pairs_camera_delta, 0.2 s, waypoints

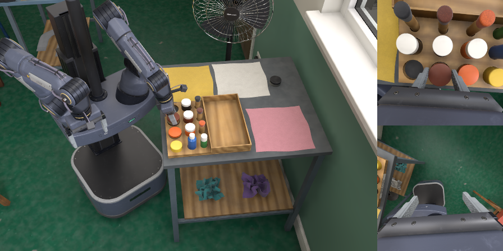R -354 39 1317, 1 65 76, -80 46 -39, 110. L -65 -38 1604, 25 61 75, 10 76 -65, 55. Base. Camera 1238, -1 -65 -76

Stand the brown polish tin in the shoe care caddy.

R: position x=+0 y=+0 z=+0 rotation rx=-0.1 ry=+0.0 rz=+0.0 | L: position x=+0 y=+1 z=+1 rotation rx=-0.6 ry=-0.3 rz=+0.2 grip=-5 | base forward=+0 left=+0 turn_left=+0.0
